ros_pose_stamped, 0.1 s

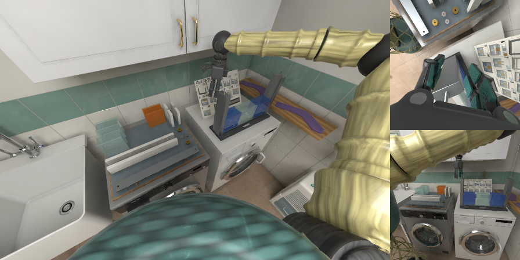R 752 -208 1197, 3 4 -100, 93 -37 1, 56. Base. Head -8 48. Camera 128 -11 1593, 66 -9 -75, -14 -99 0
pose: {position: {x: 0.7521, y: -0.2083, z: 1.1971}, orientation: {x: -0.827, y: -0.561, z: -0.022, w: 0.007}}
gripper: {position: 0.0557}
base: {forward: 0.0000, left: 0.0000, turn_left: 0.000}
head: {pan: -0.141, tilt: 0.841}

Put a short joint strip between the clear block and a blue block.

pose: {position: {x: 0.7588, y: -0.1693, z: 1.1689}, orientation: {x: -0.869, y: -0.494, z: -0.041, w: 0.001}}
gripper: {position: 0.0415}
head: {pan: -0.141, tilt: 0.840}
